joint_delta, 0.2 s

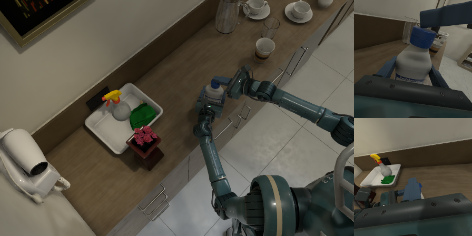R joints 67 -18 -74 44 -123 20 2, 584 301 228, 49 80 -35, 85 -52 1, 0. L joints 7 8 17 94 -118 40 -55, 583 302 133, 94 -29 -18, -29 -96 1, 79. Torso joints 406. Camera -65 437 1234, 43 2 -90, 0 -100 -2

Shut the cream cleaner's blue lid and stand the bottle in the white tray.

R510519499538475562546500 L500503499508494508507490 T498
